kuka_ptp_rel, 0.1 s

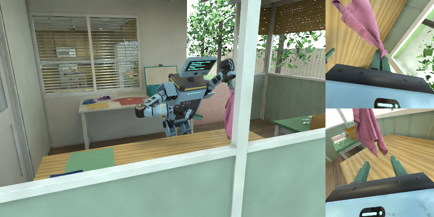R joints 57 73 -47 141 19 -27 53, 464 -175 1003, 73 63 -26, 65 -76 -1, 60. L joints 154 5 -101 62 107 -73 147, 623 -25 1253, 53 -22 -82, 85 5 53, 3. Torso joints 413. Base. Camera 1728 -1318 1547, -82 50 -26, 53 85 -2

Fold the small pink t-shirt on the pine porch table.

L: PTP_REL {A1 -0.18, A2 -0.30, A3 0.09, A4 -0.80, A5 0.42, A6 -0.51, A7 1.13}
L: GRIP(0.0)
